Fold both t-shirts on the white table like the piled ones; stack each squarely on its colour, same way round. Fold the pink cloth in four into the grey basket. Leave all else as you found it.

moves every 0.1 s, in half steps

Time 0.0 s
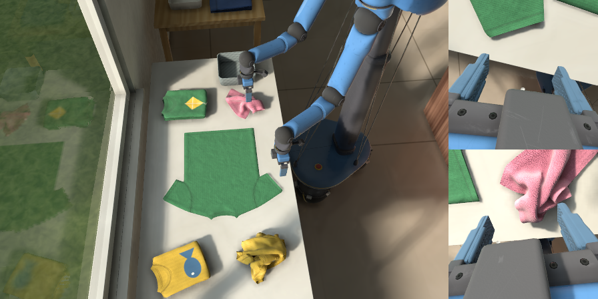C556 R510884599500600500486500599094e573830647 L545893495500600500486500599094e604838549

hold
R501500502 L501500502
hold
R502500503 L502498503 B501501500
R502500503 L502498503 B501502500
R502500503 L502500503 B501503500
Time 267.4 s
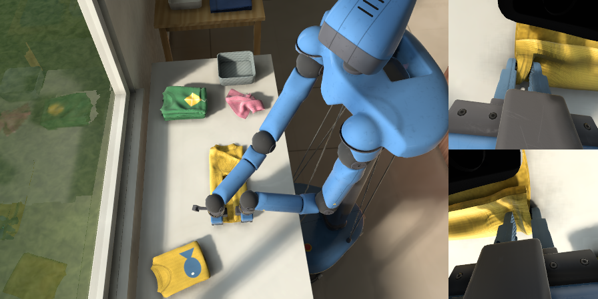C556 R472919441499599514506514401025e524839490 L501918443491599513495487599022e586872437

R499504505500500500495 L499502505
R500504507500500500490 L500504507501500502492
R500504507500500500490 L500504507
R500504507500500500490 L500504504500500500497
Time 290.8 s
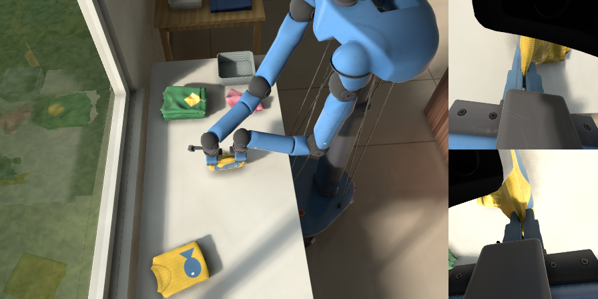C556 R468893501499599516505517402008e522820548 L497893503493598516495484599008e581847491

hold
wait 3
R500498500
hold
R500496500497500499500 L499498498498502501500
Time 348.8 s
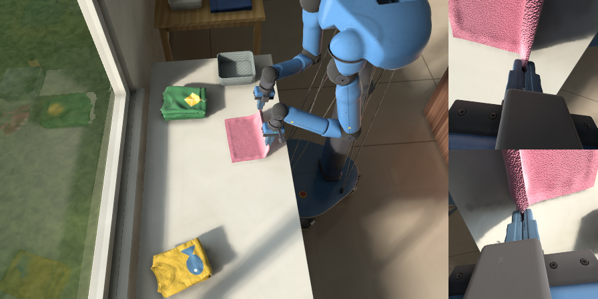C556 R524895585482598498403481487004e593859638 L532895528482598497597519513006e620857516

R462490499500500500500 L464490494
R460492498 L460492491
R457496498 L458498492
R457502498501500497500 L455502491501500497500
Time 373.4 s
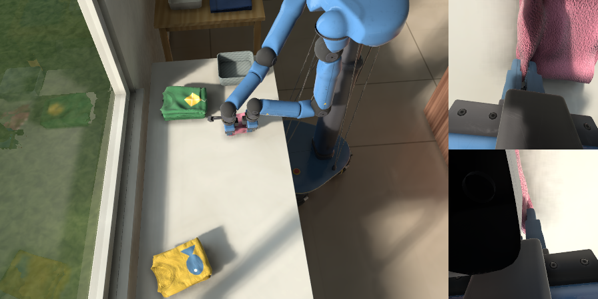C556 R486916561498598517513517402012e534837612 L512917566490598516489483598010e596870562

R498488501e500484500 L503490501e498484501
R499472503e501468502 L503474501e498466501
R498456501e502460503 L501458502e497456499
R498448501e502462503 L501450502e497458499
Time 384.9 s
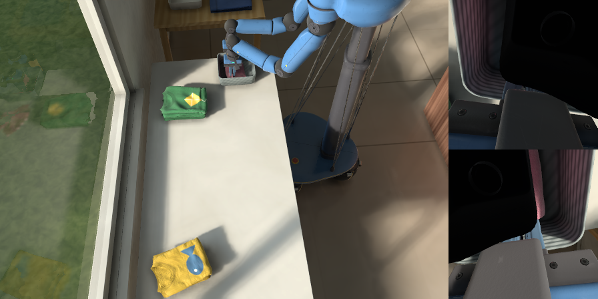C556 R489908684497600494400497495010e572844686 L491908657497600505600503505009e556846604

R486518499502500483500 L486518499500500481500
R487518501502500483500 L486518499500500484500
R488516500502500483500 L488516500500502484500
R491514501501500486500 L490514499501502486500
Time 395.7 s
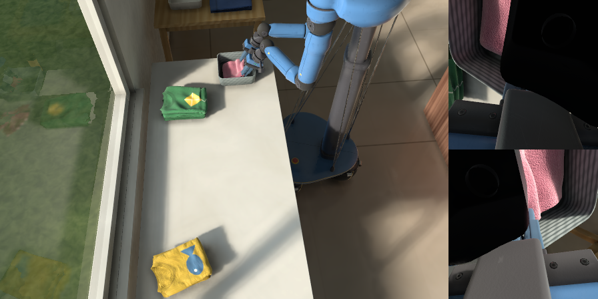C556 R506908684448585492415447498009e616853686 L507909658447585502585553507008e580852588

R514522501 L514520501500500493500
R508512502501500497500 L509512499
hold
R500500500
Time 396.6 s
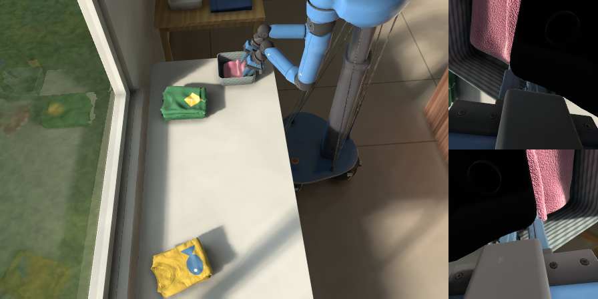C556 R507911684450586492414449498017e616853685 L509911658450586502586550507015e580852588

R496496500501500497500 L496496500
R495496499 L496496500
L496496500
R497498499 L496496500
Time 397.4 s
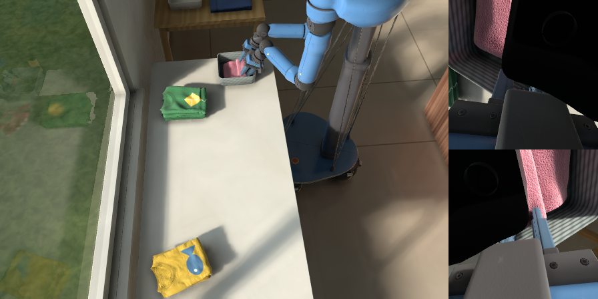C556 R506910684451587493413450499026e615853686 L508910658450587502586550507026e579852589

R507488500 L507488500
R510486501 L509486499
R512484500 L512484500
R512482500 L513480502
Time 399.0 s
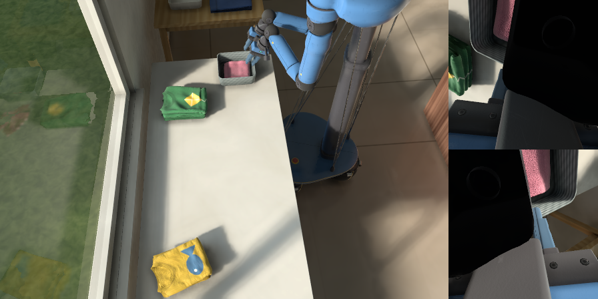C556 R514887684453588493412452498026e620852685 L515887658452588502588548507026e580853588

R503462501499500498500 L503462501501500497500
R502476499501500497500 L501476502
L500492500
hold
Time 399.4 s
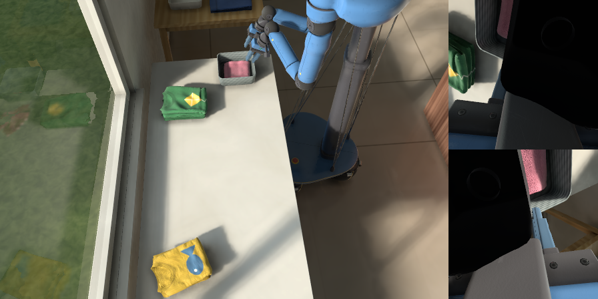C556 R514883684454588494411454498026e618853685 L515883658453588502588547507026e580852589

hold
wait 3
L497500499
R497498499
hold
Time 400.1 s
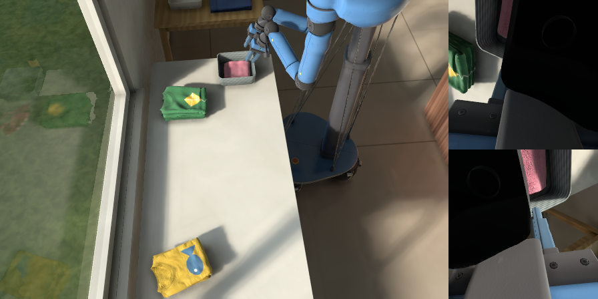C556 R514883684454588494411454498026e618853685 L515883658453588502588547507026e580852589

R500500500
hold
R502496503500500500513 L502494496500500500513
R505486509 L504486486
R508478514500498500527 L503480477500500500527
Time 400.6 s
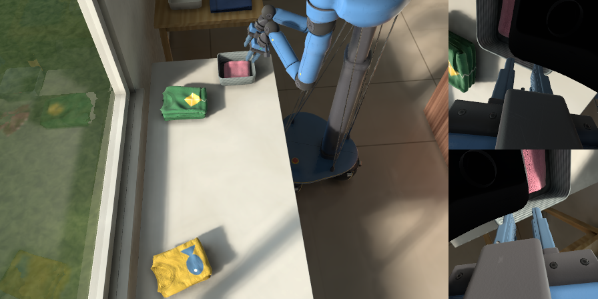C556 R514882685454588494411454498026e618853685 L515882657453588502588547507026e580852588

R511474519 L503474470
R510470522500500500529 L505470465498500501539
R511468523 L504468463
R513464525500500500514 L504466463499500498524
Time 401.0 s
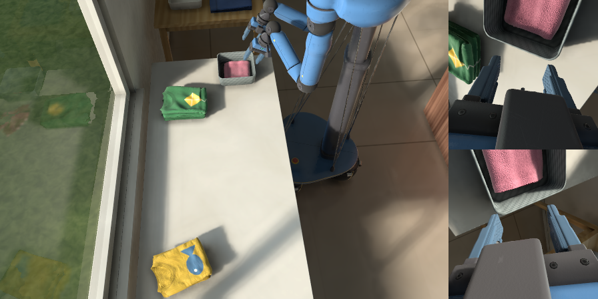C556 R516876689454588493411454498067e618853685 L516876650453588502588547507064e582853584

R513464525 L505464462
R513464525500500500514 L505464462500500500514
R513466525 L504466460
R511466523 L504466463
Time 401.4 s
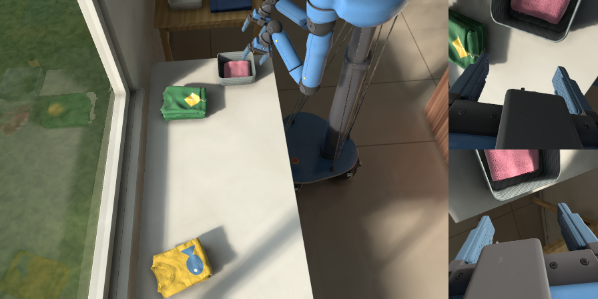C556 R519867696454588493412453498094e616853685 L517868641453588502588547506094e584853581

R510468522 L503468466
R509472520 L503472470
R507478517 L504478475
R506486510 L502484483
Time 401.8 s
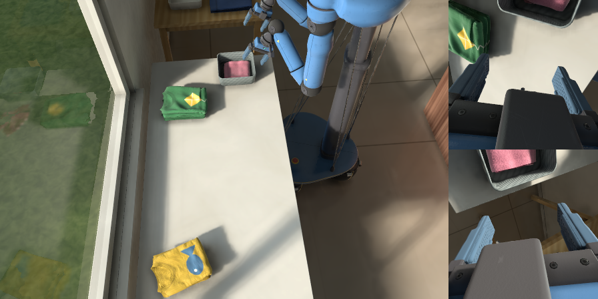C556 R521861700454588493412453498094e613853685 L518861634453588502588546507094e586853579

R505492504 L500492493
hold
R500500500 L500500500
hold
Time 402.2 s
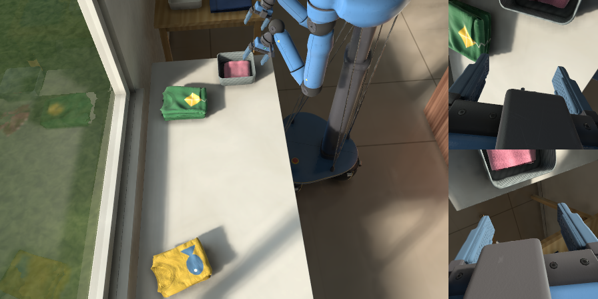C556 R522860701454588493412453498094e613853685 L518860633453588502588547507094e586853579

hold
hold
hold
hold
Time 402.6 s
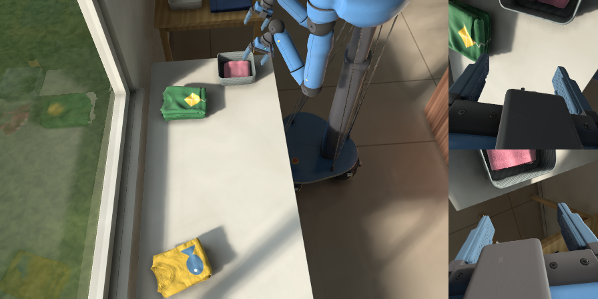C556 R522860701454588493412453498094e613853685 L518860633453588502588547507094e586853579

hold
hold
hold
hold
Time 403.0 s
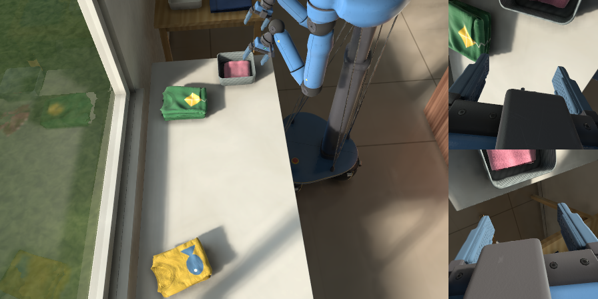C556 R522860701454588493412453498094e613853685 L518860633453588502588547507094e586853579

done
